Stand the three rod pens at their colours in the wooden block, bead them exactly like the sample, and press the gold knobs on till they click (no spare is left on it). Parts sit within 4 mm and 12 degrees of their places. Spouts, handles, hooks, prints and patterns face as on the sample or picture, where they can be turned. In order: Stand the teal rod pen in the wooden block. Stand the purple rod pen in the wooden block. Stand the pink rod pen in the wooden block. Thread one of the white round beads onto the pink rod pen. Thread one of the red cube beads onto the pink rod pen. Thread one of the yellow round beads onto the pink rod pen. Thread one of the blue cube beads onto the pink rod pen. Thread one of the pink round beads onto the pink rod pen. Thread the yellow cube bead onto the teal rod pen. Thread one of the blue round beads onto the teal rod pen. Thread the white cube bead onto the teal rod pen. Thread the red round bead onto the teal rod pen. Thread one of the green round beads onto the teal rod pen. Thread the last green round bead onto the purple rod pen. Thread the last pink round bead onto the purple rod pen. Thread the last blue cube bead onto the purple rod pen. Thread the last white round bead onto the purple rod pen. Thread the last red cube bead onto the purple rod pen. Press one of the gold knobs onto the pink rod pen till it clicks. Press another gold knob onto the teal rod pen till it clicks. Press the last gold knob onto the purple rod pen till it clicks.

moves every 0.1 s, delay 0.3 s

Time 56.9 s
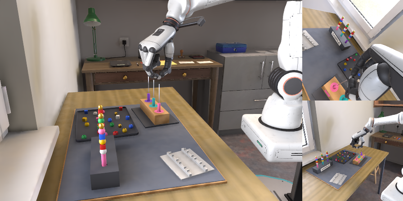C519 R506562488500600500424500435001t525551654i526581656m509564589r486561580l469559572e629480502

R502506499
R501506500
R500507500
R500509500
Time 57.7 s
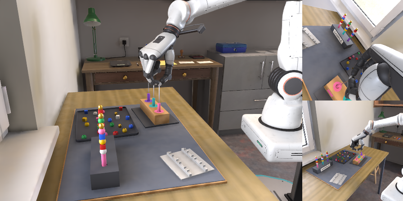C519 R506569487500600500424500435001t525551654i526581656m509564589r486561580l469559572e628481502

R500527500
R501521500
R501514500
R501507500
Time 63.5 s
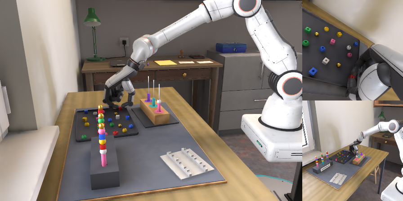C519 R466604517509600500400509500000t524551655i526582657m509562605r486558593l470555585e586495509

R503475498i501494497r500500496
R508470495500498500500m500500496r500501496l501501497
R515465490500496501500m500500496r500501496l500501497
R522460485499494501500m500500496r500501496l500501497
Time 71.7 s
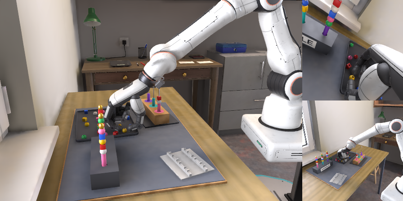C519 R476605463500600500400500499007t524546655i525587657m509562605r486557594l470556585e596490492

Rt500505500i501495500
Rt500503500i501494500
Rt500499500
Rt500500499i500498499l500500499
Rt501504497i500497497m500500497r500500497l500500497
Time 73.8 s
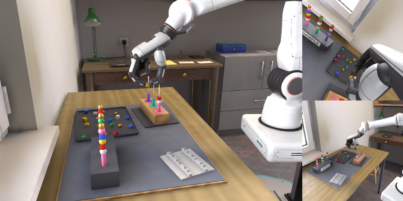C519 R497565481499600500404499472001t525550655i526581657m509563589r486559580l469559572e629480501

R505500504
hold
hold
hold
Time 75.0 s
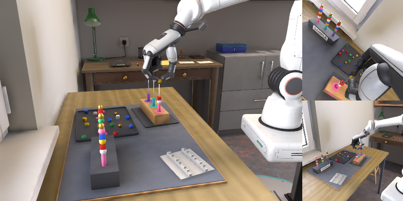C519 R507566487500600500406500465001t525550655i526581657m509563589r485561579l469559572e637480501

R501518501
R500522500
R500519500
R501513500
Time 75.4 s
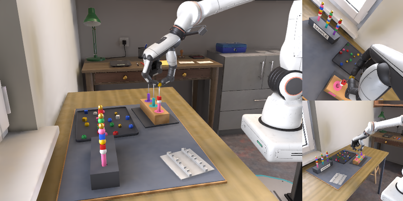C519 R507570487500600500406500465001t525550655i526581657m509563589r485561579l469559572e636480501

R501506501
hold
hold
hold
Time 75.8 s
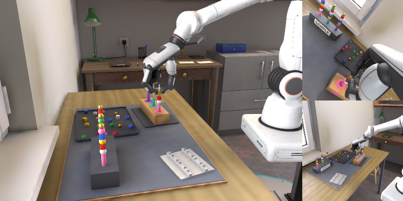C519 R507578487500600500406500465001t525550655i526581657m509563589r485561579l469559572e633480502

hold
hold
R500500500
hold
R500499500
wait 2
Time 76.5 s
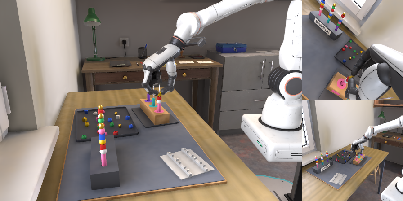C519 R506579487500600500406500465001t525550655i526581657m509563589r485561579l469559572e633480502

R501500500t500506497i501495497
R501501500t500502499i500498499
R500500500t500499500i500501500
Rt500498500
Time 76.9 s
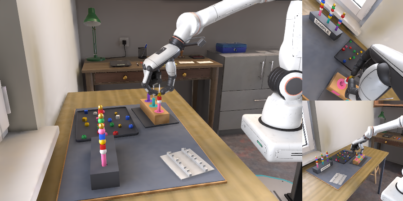C519 R506578487500600500406500465001t525550655i526581657m509563589r485561579l469559572e633480502

R501497501t500497500i500503500
R501495501t500496500i499504500m500500502r500499501l500499501
R501488500i499505500m500499508r500498506l501498505
R500480500t500499500m500497510r500498505l500498504
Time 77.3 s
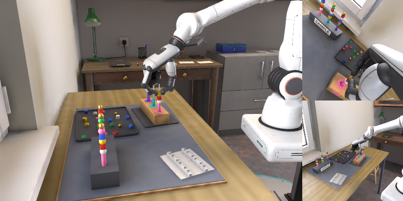C519 R506579487500600500406500465002t524549655i526582657m509563589r485561579l469559572e633480502

R499469501m499498510r500498509l501498508
R494466502m499500503r500500506l501499505
R477485506m500500503r500500505l501500504
R460510510499501501500m500500503r500500503l501500502
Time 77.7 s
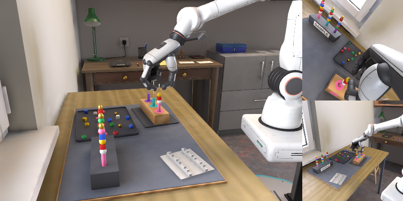C519 R506572487500600500406500465007t524546655i525587657m509561598r486559584l469557576e635480502

R453523512499502501500m500500503r500500503l500500502
R452523513500502502500m500501503l500500502
R452523512500501503500r500499502l500500502
R451524512499501503500m500501502
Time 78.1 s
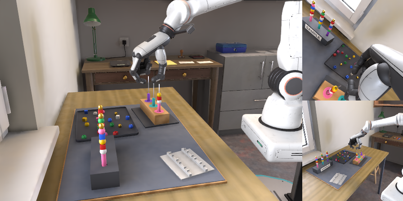C519 R494569490499600499406499466006t524546655i525587657m509561602r486558591l469556582e627481502

R452523513499502503500l501499501
R453522512499502504500l501499501
R452523512
R452523513500502503500
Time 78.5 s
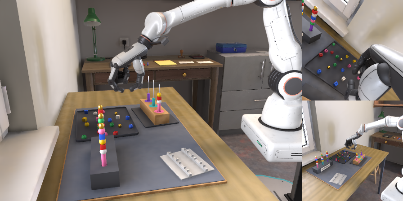C519 R473579495498600499406498467007t524546655i525588657m509562605r486557594l469556584e605485504

R451522515500502504500
R453521515500502504500
R458519516499502504500
R462516515
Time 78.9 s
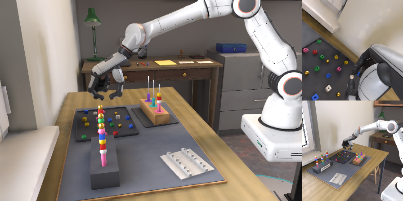C519 R451589501496600498405496469007t524546655i525588657m509562605r486557594l470555585e585496507

R473510512500501503500
R483506508
R491502504
R497501502
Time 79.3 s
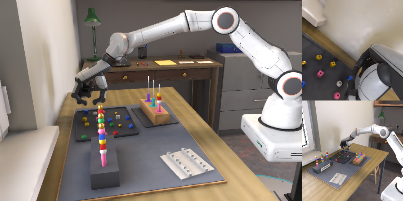C519 R433596507494600497405493471007t524546655i525588657m509562605r486557594l470555585e569510511

hold
hold
R501503498500502501500
R501508496500503501500
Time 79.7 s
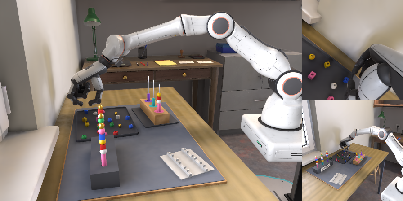C519 R430597509492600498404492472007t524546655i525588657m509562605r486557594l470555585e565515512

R501511496500503500500
R501510498500503500500
R501509499500502500500
R500507500
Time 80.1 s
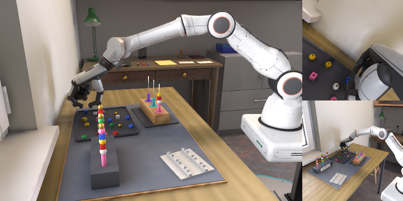C519 R430600508491600498404491474007t524546655i525588657m509562605r486557594l470555585e565514511

R501505501
R501502501
hold
R501499500
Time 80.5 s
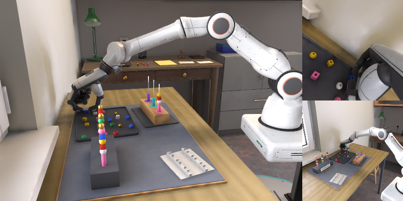C519 R429604507492600498403492477007t524546655i525588657m509562605r486557594l470555585e565515510

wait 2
Rt500503500i501496500
Rt500505500i501494500
hold
Rt500504500i500494500
Rt500499499i500498499
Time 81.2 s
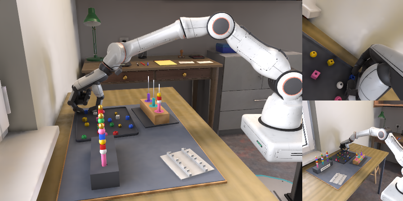C519 R430605507492600498403491477006t524547655i525587657m509562605r486557594l470555585e565515510

Rt500501498i500496498m500500499r500500498l500500498
Rt501504497i501495496m500500495r500500496l501500496
Rt501506497i501494497r500500496l501501496
R501498500t501507497i501494497m500500495r500500496l501501496
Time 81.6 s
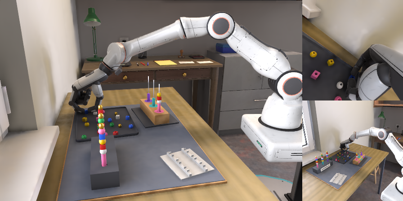C519 R430604507492600498403491477000t524550655i525582658m509562605r486557594l470555585e565515510

R501490500t501507498m500500496r500500496l501501496
R502480500m500500496r500501496
R511475498m500500496r500501496l500501497
R522476495m500500496r500501496l500501497
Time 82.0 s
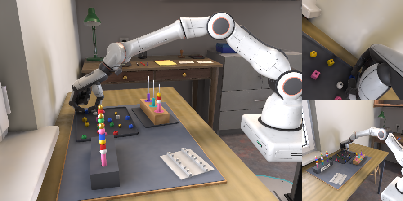C519 R430604507492600498403491477000t524550654i526580656m509562600r486557589l470556580e565515510

R533477491m500500496r500501496l500501497
R541478489500499499500m500500496r500501496l500501497
R546478489
R547478489500499498500m500501497r499502498l500501498
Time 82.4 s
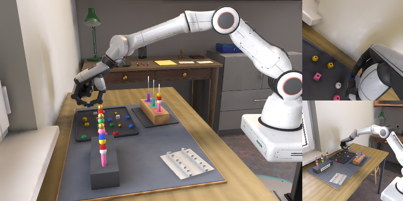C519 R434596506491600498403491477000t525551654i526580656m509562595r486558584l470557576e570508509

R547479488
R546479488501498497500
R547478488m500501499r500502499
R547478488
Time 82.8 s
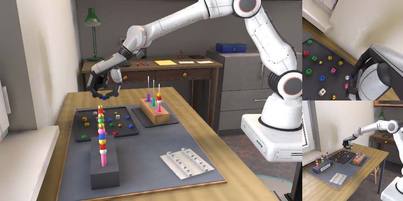C519 R453586502491600498403491476000t525551654i526580656m509562590r486559581l469559573e588494507

R547478489500499497500
R547479489500498497500
R547479488
R546479489
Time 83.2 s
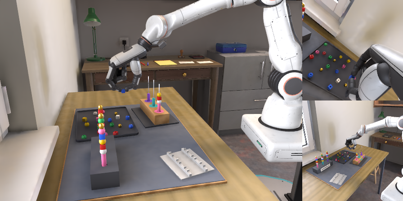C519 R473577497492600499404492475000t525551654i526580656m509564589r486561580l469559572e608485504

R542480490500499497500
R536483491500498497500
R526488493
R517491496
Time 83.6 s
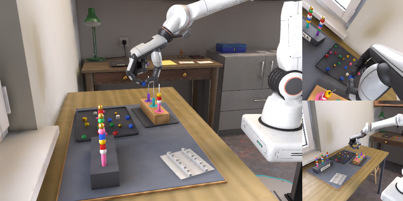C519 R494568492493600499404493474000t525551654i526580656m509564589r486561579l469559572e629480502

R508496498
hold
hold
R500499501
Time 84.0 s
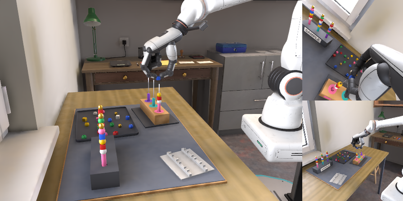C519 R506563488494600499404494472000t525551654i526580656m509564588r486561579l469559572e641481501

R501500500
R501503498
R501506496
R501507497
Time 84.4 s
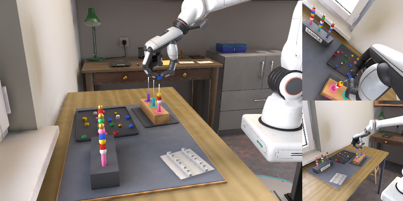C519 R506562488495600499404495472000t525551654i526580656m509564588r486561579l469559572e641481501

R501507499
R501507500
R500506500
R500507500
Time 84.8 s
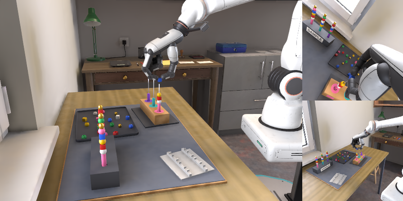C519 R506565487496600499404495472000t525551654i526580656m509564588r486561579l469559572e641480501

R500509501
R500512501
R500513501
R501512500
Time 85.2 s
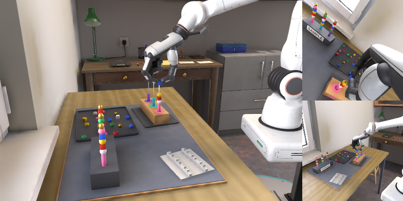C519 R506568487496600499404495472000t525551654i526580656m509564588r486561579l469559572e640480501

R501508500
R501504500
hold
R500500501
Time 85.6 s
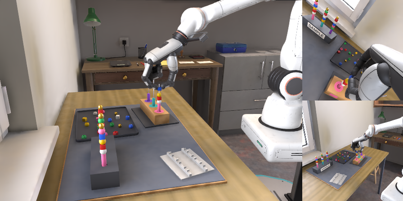C519 R506573487496600499404496472000t525551654i526580656m509564588r486561579l469559572e638480501

hold
Rt500505498i501496499
Rt500502499i500499499
R501500500t500499500i500501500
hold
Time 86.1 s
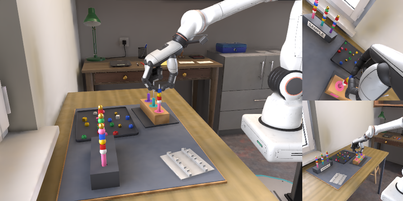C519 R506575487496600499404495472000t525551654i526580656m509564588r486561579l469559572e638480501

R500499500t500498500i500502500
R500497500t501497500
R501496501t500496500i499503500
R501490501t500497500i499503500m500499503r500499502l500499502
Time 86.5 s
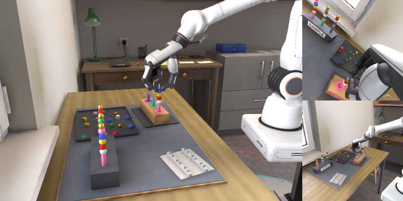C519 R506575487496600499404495472002t524550655i526582657m509564588r486561579l469559572e638480501

R499482501t500499500m500499508r500496505l500498505
R493476503500501500500m500500510r500497509
R485476506500503499500i500501500m500500509r500499505l501498507
R473493511500506499500m500500503r500500503l501500505
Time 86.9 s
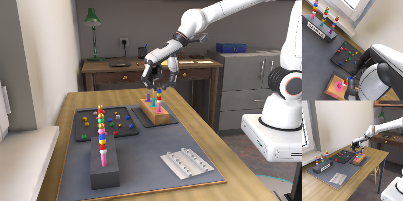C519 R506573487495600499404495472007t525546654i525585657m509564589r486561580l469559572e638480501

R463513514500509499500m499500503r500500503l501500504
R459524515500510499500m499500503l501500502
R458526516500510500500r500500503l500500502
R459527516500510500500m500500503r500500503l500500502
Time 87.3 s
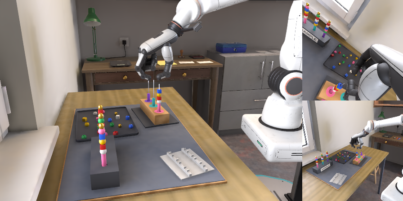C519 R499565490496600499403496477007t525546654i525587657m509563600r486558587l469556580e633480502

R459527516500510501500m500500503r500500503l500500502
R459527516501510501500r500500503l501499501
R459526516501511501500m500500502l501499501
R460526515501511501500
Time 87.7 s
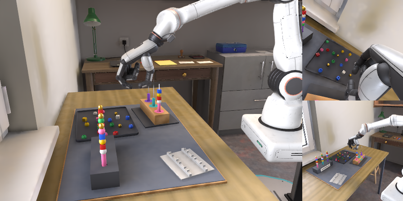C519 R481576496499600499400499491007t525546654i525587657m509562602r486558591l469556583e614483502

R461526515501510501500m500500501
R465523514501508501500
R468520513501508501500
R477515509501506501500
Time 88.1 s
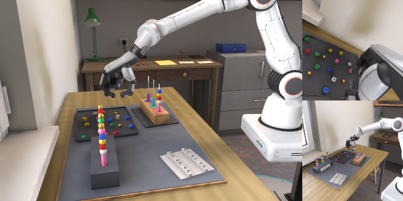C519 R463588503500600499400500507007t525546654i525587657m509562605r486558594l470555585e594490503

R486509505500504502500
R494503503500502502500
hold
hold
